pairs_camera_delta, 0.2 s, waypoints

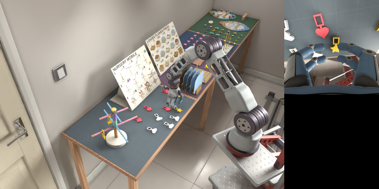R 233 74 1799, 12 82 55, 65 -49 58, 29, tips 18 -23 130, 18 22 131, -18 22 130, -18 -22 131. Base. Camera 2047, 0 -76 -64

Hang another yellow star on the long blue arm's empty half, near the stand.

position x=+15 y=+2 z=+13 rotation rx=+1.3 ry=-0.5 rz=+1.0 grip=+1 thumb thumb_x=+0 thumb_y=+0 thumb_z=+0 index index_x=+0 index_y=+0 index_z=+0 middle middle_x=+0 middle_y=+1 middle_z=+0 ring ring_x=+0 ring_y=+0 ring_z=+0 | base forward=+0 left=+0 turn_left=+0.0
